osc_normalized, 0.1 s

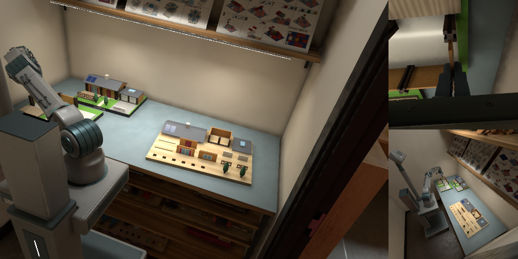R 472 601 101, 25 1 -97, -2 100 0, 3. Base. Camera -572 -520 854, 82 17 -55, 29 -94 15

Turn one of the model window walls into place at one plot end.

[0.000, -0.004, -0.014, 0.000, 0.000, 0.000, 1.00, 0.000, 0.000, 0.000]
